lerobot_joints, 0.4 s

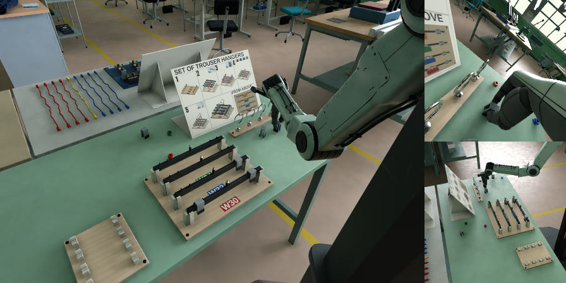R joints -14 19 73 -32 -74 62, 679 58 41, 0 0 -100, 73 -69 0, 5, tips 20 36 148, 22 69 150, 8 51 86, -14 48 76. Torso joints 769. Base. Camera -300 274 709, 77 6 -63, 10 -99 2
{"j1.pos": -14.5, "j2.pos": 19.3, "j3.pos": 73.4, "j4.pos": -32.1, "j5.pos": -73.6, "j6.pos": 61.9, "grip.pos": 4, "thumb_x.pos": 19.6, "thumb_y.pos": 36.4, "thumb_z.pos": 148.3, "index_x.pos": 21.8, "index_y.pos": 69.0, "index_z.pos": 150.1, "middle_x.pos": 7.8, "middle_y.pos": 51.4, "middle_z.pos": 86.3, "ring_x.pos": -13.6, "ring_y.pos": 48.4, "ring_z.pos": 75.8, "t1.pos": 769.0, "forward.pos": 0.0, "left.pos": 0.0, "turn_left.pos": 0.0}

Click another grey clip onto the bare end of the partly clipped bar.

{"j1.pos": -14.5, "j2.pos": 19.3, "j3.pos": 73.4, "j4.pos": -32.1, "j5.pos": -73.6, "j6.pos": 61.9, "grip.pos": 0, "thumb_x.pos": 21.5, "thumb_y.pos": 52.2, "thumb_z.pos": 144.3, "index_x.pos": 23.9, "index_y.pos": 55.1, "index_z.pos": 145.1, "middle_x.pos": 7.8, "middle_y.pos": 51.8, "middle_z.pos": 80.0, "ring_x.pos": -13.6, "ring_y.pos": 49.5, "ring_z.pos": 70.9, "t1.pos": 769.1, "forward.pos": 0.2, "left.pos": 0.0, "turn_left.pos": 0.0}
